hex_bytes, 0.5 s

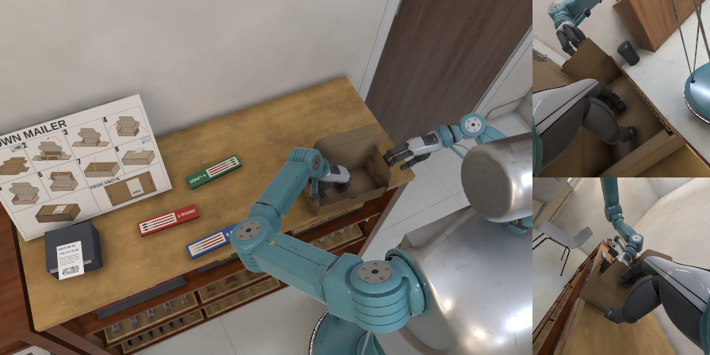R 411 1078 671, -49 87 -11, -84 -50 -20, 54, tips 15 14 124, 21 81 126, 3 85 126. L 231 1147 622, 0 100 0, -94 0 -34, 36, tips 16 -20 124, 21 -71 124, 4 -72 124. Base. Camera 1964, 3 87 50, 100 -3 0

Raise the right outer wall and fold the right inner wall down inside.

76995F8917D98637516E580080080080080080080E7E9802800800800800800800C7B8018008007F680080D7FF7F57F7800800800
